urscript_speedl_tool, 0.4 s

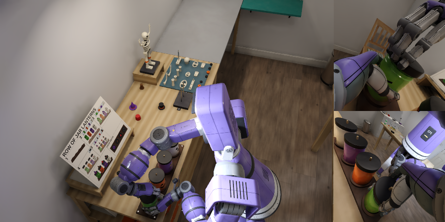R -179 1407 620, 3 100 2, 98 -3 21, 82, tips 15 0 125, 21 97 127, 4 97 125, -12 94 122. L -184 1490 619, -87 37 32, 34 0 94, 74, tips 15 -2 125, 21 -93 127, 4 -90 126, -13 -91 122. Base. Camera 1552, -4 77 64, 100 6 0

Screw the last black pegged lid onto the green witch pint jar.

speedl(in_tool([0.000, 0.003, 0.016, -0.01, -0.01, 0.46]), a=5) # right
rq_move(76) # right
set_thumb([0.000, 0.000, 0.000]) # right
set_index([0.000, 0.000, 0.000]) # right
set_middle([0.000, 0.000, 0.000]) # right
set_ring([0.000, 0.000, 0.000]) # right
speedl(in_tool([0.000, 0.000, 0.000, 0.00, 0.00, 0.00]), a=5) # left
rq_move(97) # left
set_thumb([0.000, 0.000, 0.000]) # left
set_index([0.000, 0.000, 0.000]) # left
set_middle([0.000, 0.000, 0.000]) # left
set_ring([0.000, 0.000, 0.000]) # left
set_base([0.000, 0.000, 0.000])
